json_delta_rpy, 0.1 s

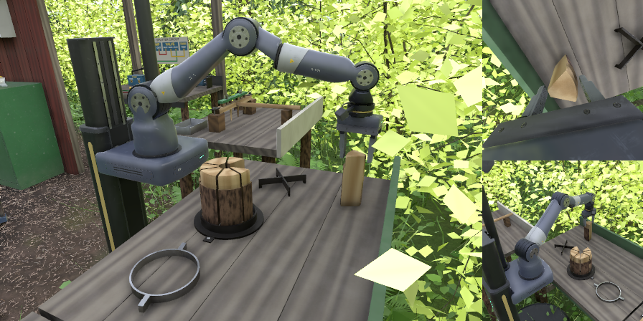R 686 132 155, 0 0 -100, -99 14 0, 66. Base. Camera 808 -784 497, -44 82 -37, 89 46 -4

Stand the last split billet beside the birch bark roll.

{"arm": {"position": {"x": 0.4, "y": -0.1, "z": -0.6}, "grip": 0.36}}
